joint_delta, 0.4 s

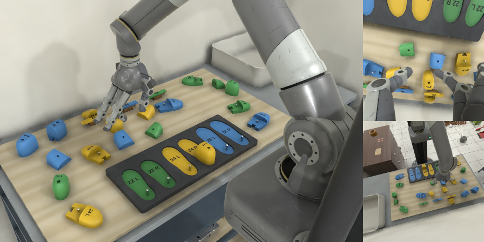R joints 3 41 13 91 -26 58 -98, 654 62 116, -1 0 -100, -11 99 1, 54, tips 0 -40 175, 30 124 157, 0 38 178, -30 118 162. Torso joints 769. Base. Camera -168 576 781, 60 -54 -59, -64 -76 3

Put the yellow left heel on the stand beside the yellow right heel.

R462600495327467580471501t500500500i500499501m500500500r500506494 B500500500
